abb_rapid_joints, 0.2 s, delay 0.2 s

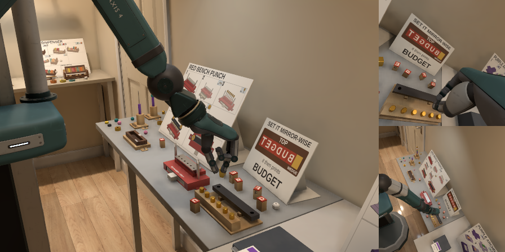R joints -64 36 115 -8 0, 284 501 123, 1 0 -100, 43 90 0, 0, tips 15 37 124, 16 55 126, 6 44 71. Torso joints 666. Base. Camera 897 98 474, -84 45 -32, 48 88 -3
MoveAbsJ [-64.3,35.9,114.9,-8.0,-0.4], vmax, fine, tool0;
g_MoveTo 0.0;
Set_thumb [14.8,36.6,124.2];
Set_index [16.1,55.1,126.0];
Set_middle [6.2,43.7,71.1];
Set_torso [665.8];
Set_base [0.0,0.0,0.0];

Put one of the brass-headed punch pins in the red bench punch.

MoveAbsJ [-58.5,45.1,109.4,-11.5,-0.2], vmax, fine, tool0;
g_MoveTo 10.3;
Set_thumb [14.9,28.4,124.5];
Set_index [15.1,64.9,125.7];
Set_middle [6.5,43.9,73.3];
Set_base [0.1,0.0,0.0];
